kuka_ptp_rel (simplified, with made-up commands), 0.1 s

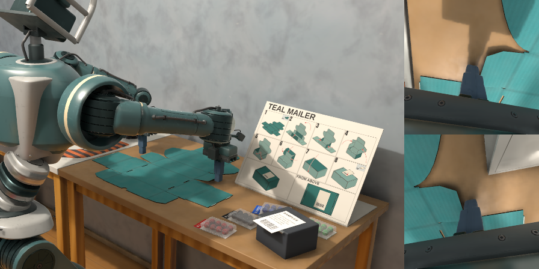R joints 78 27 -92 65 -96 79 -141, 571 -184 23, 0 0 -100, -1 -100 0, 0. L joints 92 24 -120 65 105 -65 37, 572 188 23, 0 0 -100, 0 -100 0, 0. Torso joints 316. Base. Camera -687 -1159 684, 73 61 -31, 65 -76 4

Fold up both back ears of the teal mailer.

R: PTP_REL {A1 -0.21, A2 -0.43, A3 -0.08, A4 -0.32, A5 -0.10, A6 -0.21, A7 0.15}
L: PTP_REL {A1 0.36, A2 -0.75, A3 -1.31, A4 -0.32, A5 1.14, A6 0.75, A7 -0.06}
